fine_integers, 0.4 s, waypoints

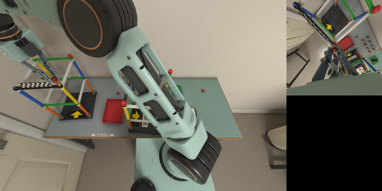R 323 525 434, 0 -1 -100, 92 -39 0, 19. Base. Head 0 57. Camera -10 136 807, 54 0 -84, 0 -100 0
32251,52475,43379,26181,17288,-86,1883,0,0,0,-17,10015

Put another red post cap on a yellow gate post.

32247,52658,41808,26177,17411,-5,1400,2,-9,1,-27,9998
